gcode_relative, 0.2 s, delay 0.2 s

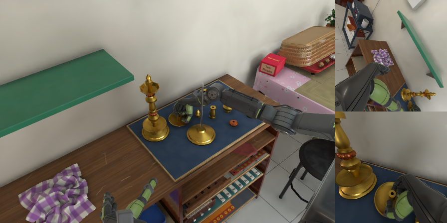R 696 -187 19, 9 52 -85, 99 -16 0, 14, tips 17 26 107, 17 67 108, 6 44 75, -10 40 66, -21 39 60. L 408 303 332, 61 -76 -24, -64 -65 41, 96, tips 15 12 123, 21 -106 124, 4 -106 125, -13 -107 122, -28 -104 102. Base. Camera 110 454 841, 54 -52 -66, -73 -68 -6

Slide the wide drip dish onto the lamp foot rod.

T1 G91 G1 X0.0 Y0.0 Z0.0 A0.0 B0.0 C0.0 S10.0
T1 M100 (thumb) 1.0 2.9 0.1
T1 M100 (index) 0.1 2.0 0.2
